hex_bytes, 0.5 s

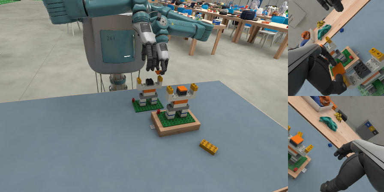R 23 223 544, 0 100 -1, 26 -1 -97, 79, tips 15 0 124, 24 94 126, 6 94 125. L 96 322 663, 0 100 -1, -28 0 96, 16, tips 17 -25 107, 18 -67 109, 6 -45 62. Base. Camera 524, 3 57 82, 100 -6 0

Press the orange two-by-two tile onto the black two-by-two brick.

8008008008008008002C38008008008008008008008008009BF861929802803796FEC800800800800800800800800800800800800
